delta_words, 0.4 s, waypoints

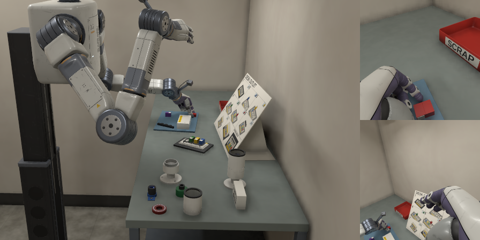R -29 208 1363, -19 63 75, 84 -28 45, 96, tips 15 -12 123, 21 106 124, 4 106 125, -13 107 122, -28 104 102. L 79 677 1955, 48 87 -8, -16 0 -99, 19, tips 15 -22 124, 15 -70 125, 7 -43 72, -10 -41 63, -21 -39 58. Base. Camera 700, 1 34 94, 100 -2 0

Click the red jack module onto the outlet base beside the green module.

R right 0 L up 31 near 5 tipaway 3 cw 12 tipleft 10 open 9t500506500i500494500m500500501r500500502l501500501
